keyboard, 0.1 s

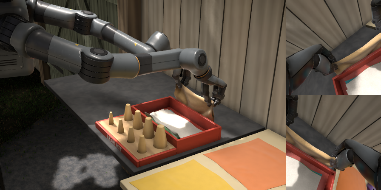R 255 596 1295, 0 100 1, 87 0 50, 0, tips 17 41 122, 24 57 124, 6 55 123, -14 43 56. L 158 594 1466, 1 100 1, -85 2 -52, 0, tips 19 -41 122, 24 -57 123, 6 -48 125, -14 -43 57. Base. Camera 722, 0 40 92, 100 0 0

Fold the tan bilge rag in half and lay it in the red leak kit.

R> a5 f4 s4 L> a5 f4 s4
